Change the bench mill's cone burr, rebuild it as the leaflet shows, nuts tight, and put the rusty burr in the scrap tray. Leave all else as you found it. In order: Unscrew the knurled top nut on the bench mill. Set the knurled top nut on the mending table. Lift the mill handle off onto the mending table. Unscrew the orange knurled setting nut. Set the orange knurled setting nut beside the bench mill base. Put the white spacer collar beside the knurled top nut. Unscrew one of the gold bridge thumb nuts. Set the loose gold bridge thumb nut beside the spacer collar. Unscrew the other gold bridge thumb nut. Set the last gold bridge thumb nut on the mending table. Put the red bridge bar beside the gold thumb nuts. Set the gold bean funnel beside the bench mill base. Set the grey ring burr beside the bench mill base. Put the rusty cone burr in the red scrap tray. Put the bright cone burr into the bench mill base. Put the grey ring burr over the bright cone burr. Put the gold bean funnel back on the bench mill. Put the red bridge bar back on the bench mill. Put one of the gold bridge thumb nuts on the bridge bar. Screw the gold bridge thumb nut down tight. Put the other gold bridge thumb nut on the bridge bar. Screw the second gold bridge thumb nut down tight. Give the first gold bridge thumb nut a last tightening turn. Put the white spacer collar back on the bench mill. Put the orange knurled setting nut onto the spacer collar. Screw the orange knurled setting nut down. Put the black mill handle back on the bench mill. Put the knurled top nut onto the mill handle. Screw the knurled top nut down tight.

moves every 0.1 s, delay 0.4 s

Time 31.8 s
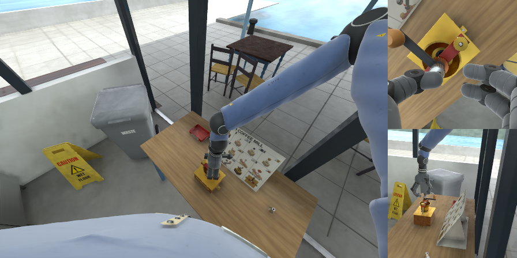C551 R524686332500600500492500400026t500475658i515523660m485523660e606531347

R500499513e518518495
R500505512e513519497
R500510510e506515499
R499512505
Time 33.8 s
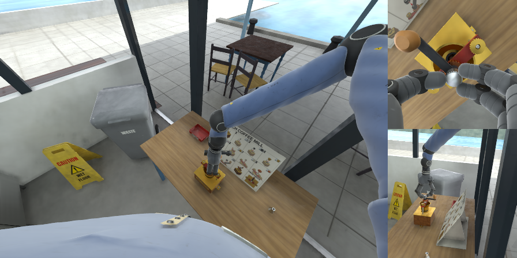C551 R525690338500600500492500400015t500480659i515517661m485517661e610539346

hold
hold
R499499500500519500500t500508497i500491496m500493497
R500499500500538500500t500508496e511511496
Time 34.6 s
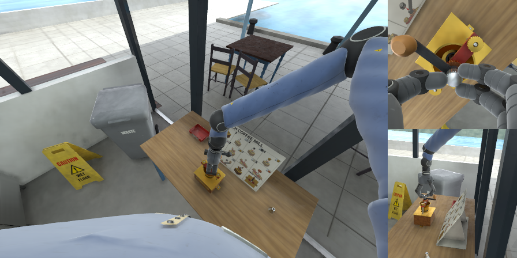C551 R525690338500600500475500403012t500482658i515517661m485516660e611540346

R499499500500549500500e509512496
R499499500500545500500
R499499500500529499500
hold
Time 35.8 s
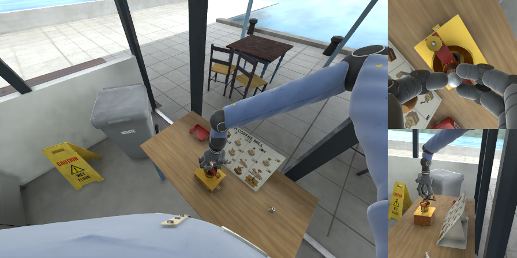C551 R525690338500600500401500489011t500483658i515514660m485517661e617550344

R498500501t500499500i500501500m500501500
R498500501500502500500t500497500i500503500m500503500
R498500501500508500500t500496500i500504500m500504500
R499499500500523500500t500493501i500508500m500506500
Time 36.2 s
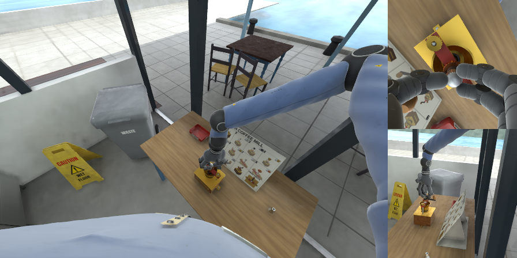C551 R525690338500600500401500489011t500482658i515515660m485517661e617550344

R499499499500535500500i500508500e507508497
R499499498500540500500t500497500m500503499
R498499498499540500500i500502499
R498499498499540500500e506511496
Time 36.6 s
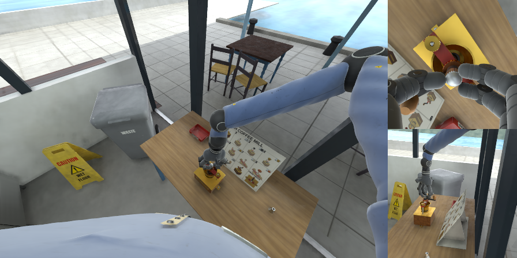C551 R525690338500600500400500499018t500479658i515518661m485520661e618551344

R496499496500534499500t500500501i500499500
R489499491500519499500
R482499491500506500500
R475499503
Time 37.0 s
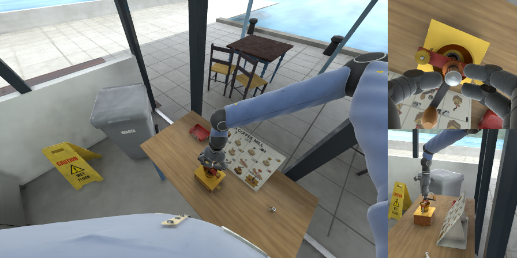C551 R525689338500600500415500553027t500474658i515524660m485524660e620554342

R480499511
R499499506e502497499
R518499501e521493491
R524499506e526494488
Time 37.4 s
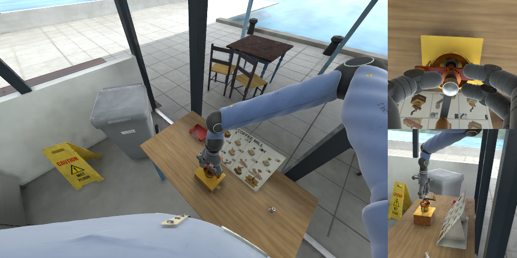C551 R520689336500600500431500572027t500474659i515524660m485524660e617557344

R523500518
R515500532
R504501524t500504499
R505500500t500505498
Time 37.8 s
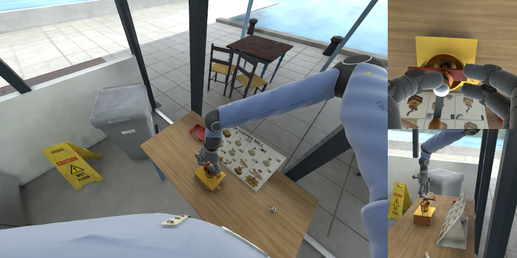C551 R520689337499600500431500572025t500477658i515524660m485524660e617556345

R505498477
R491497466t500501500e498504501
R475498473t500499500e480504511
R468500495t500499500
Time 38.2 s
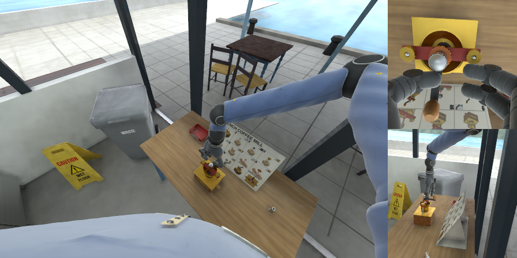C551 R525689346500600500431500572027t500474659i515524660m485524660e619555342

R477501511
R500499508
R519499501
R525499506
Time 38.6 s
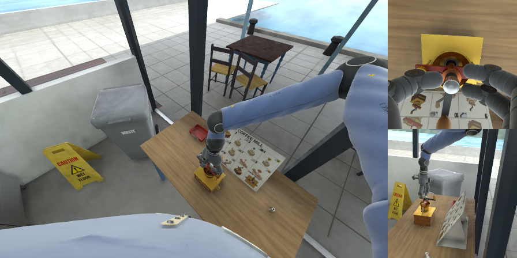C551 R520689336500600500431499572026t500475659i515524660m485524660e618556344

R522499519
R508500527t500503500e509494496
R500500521t500504499
R505499499t500505499
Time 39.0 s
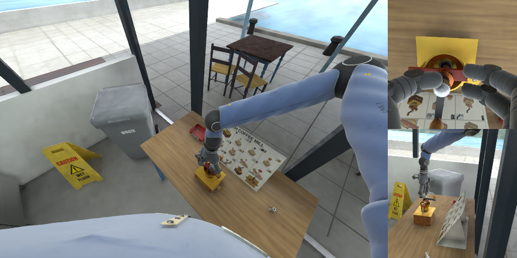C551 R521689337500600500431500572028t500473659i515524660m485524660e617557344

R506499477t500502499
R492498467
R476498474t500499500
R468499496e471504514
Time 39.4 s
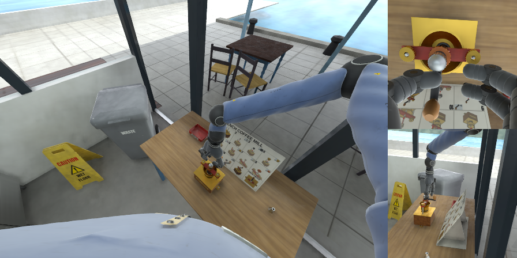C551 R524690346500600500431500572027t500475659i515524660m485524660e619555342

R476500511e480499510
R499500508
R519500500
R526498506
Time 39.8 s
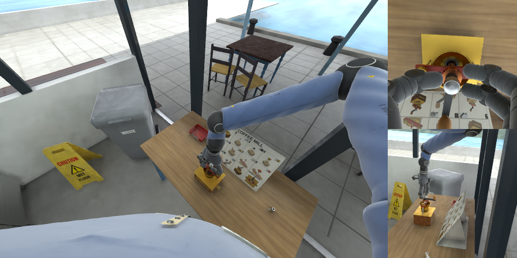C551 R520690336500600500430499572026t500475658i515524660m485524660e618558344

R523498519
R509499528
R500500521t500504499
R504499498e507497496
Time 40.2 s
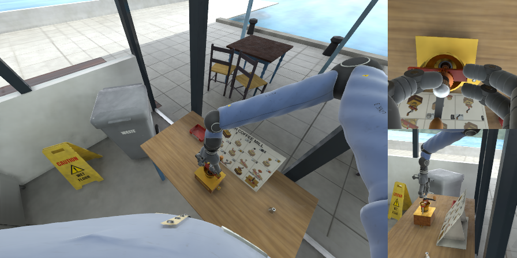C551 R521690337500600500431500572028t500474659i515524660m485524660e617558344

R509498479e514497493
R501498475t500499500
R492498482t500499500
R491498492
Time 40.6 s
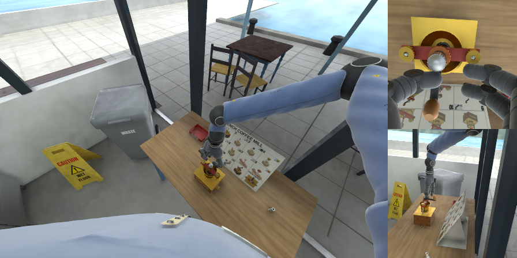C551 R524691346500600500431500572027t500475659i515524660m485524660e620557342

hold
hold
hold
R493499492
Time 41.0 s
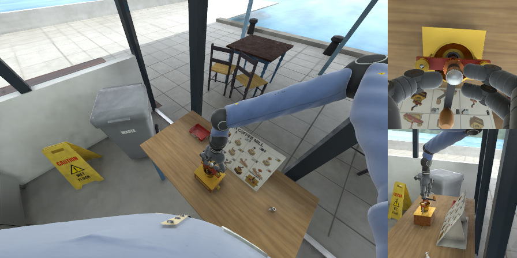C551 R525688338500600500431499572027t500475659i515524660m485524660e621555342

R485499488
R476499498
R475499512
R492499509
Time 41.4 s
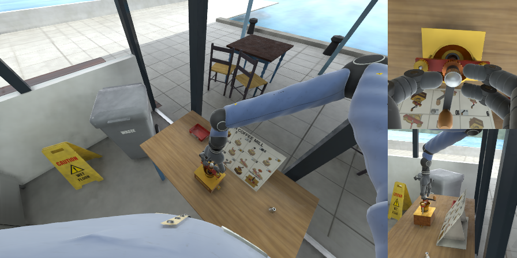C551 R525689337500600500431500572027t500475659i515524660m485524660e621555342

R514499501e516495492
R524499504e525493488
R524499515
R512500526t500503499
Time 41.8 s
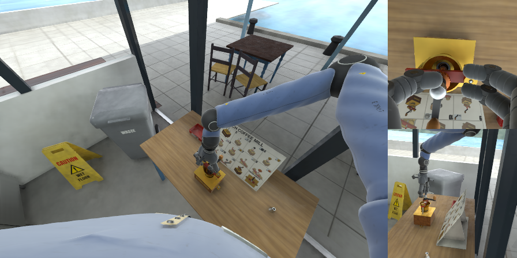C551 R517689338500600500431500572027t500474659i515524660m485524660e613557346

R501500526t500504499
R502499506t500505499
R508499482
R498498468t500500499
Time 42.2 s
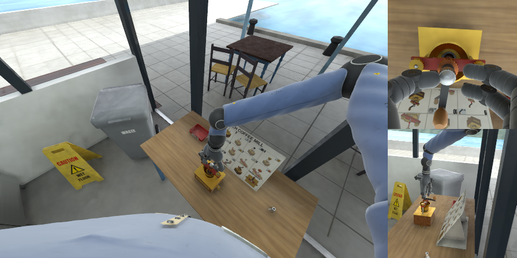C551 R525689342500600500431500572030t500472659i515524660m485524660e620556343

R480498469t500499500e485504509
R469499489
R471500509
R492499510
